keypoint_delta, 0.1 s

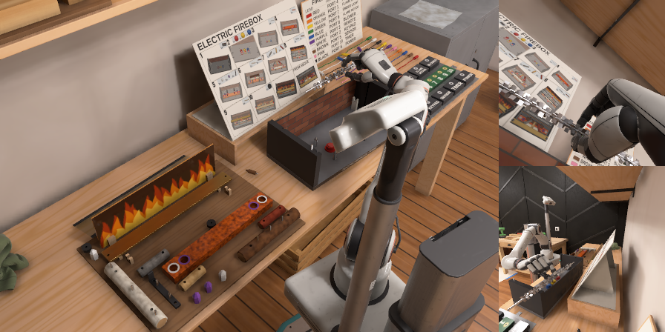R 376 988 1607, -55 55 63, -35 -84 42, 7, tips 19 48 177, 23 87 178, 9 64 89, -15 60 80, -31 60 72. Base. Camera 1199, 0 68 73, 100 0 0

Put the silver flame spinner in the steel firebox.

R500500500498494503502505497t502514496i501488497m500500500r500500499l501499500 B497506500
